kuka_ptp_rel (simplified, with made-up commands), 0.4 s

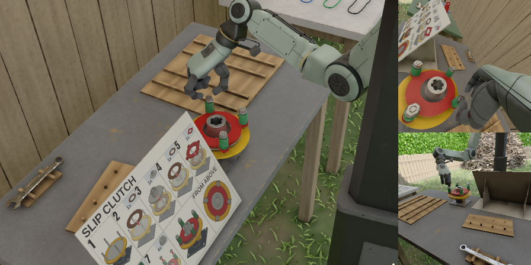R joints -63 22 79 34 -85 -64, 223 554 159, 0 0 -100, -63 77 0, 13, tips 22 34 129, 23 79 131, 8 53 90, -13 48 79. Torso joints 833. Base. Camera -866 82 1149, 66 31 -69, 37 -93 -6

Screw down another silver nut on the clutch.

PTP_REL {A1 -0.24, A2 -1.13, A3 -0.49, A4 -0.88, A5 3.29, A6 2.27}
GRIP(12.2)
SET_thumb({thumb_x 0.8, thumb_y 1.3, thumb_z -0.4})
SET_index({index_x 0.0, index_y -1.5, index_z -0.4})
